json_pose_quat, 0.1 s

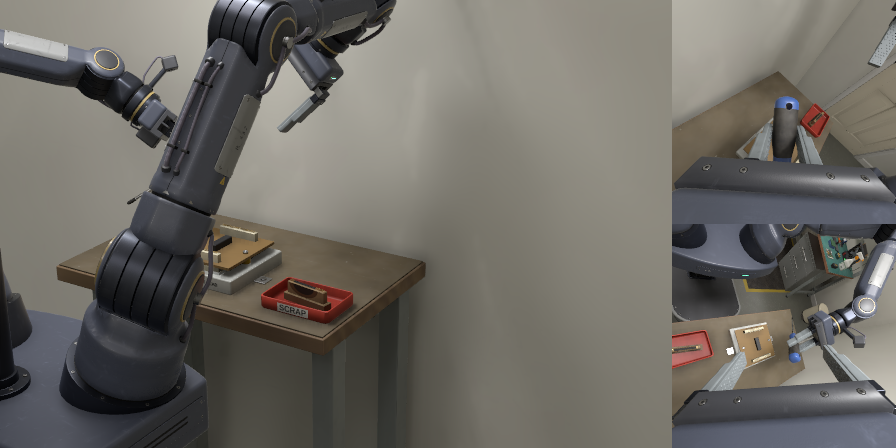R 486 -89 314, -26 66 -70, 17 75 64, 110. L 506 49 186, 26 -76 -59, -77 -53 34, 33. Base. Camera -914 -1062 769, 80 48 -37, 52 -86 0
{"right": {"position": [0.486, -0.089, 0.314], "rotation": [0.153, -0.033, -0.922, -0.353], "gripper": 0.110}, "left": {"position": [0.506, 0.049, 0.186], "rotation": [0.336, 0.822, -0.349, 0.301], "gripper": 0.033}, "base": [0.000, 0.000, 0.000]}

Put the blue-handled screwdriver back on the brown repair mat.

{"right": {"rotation": [0.154, -0.032, -0.922, -0.354]}, "left": {"position": [0.519, 0.070, 0.171], "rotation": [0.289, 0.862, -0.295, 0.294], "gripper": 0.000}}
